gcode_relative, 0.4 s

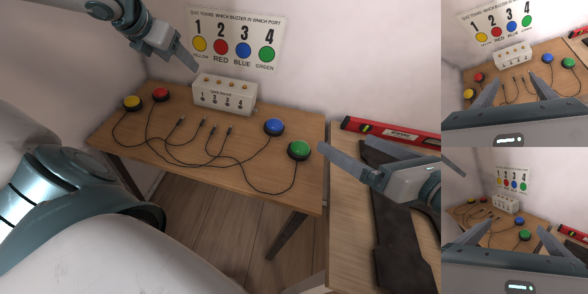R 537 26 281, 49 78 -39, 81 -57 -12, 128. L 464 487 353, 63 13 -76, 15 -99 -4, 85. Base. Camera 113 51 641, 49 41 -77, 64 -77 0

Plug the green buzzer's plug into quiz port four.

T2 G91 G1 X28.2 Y-1.3 Z-67.9 A-1.8 B4.1 C3.8 S70.8
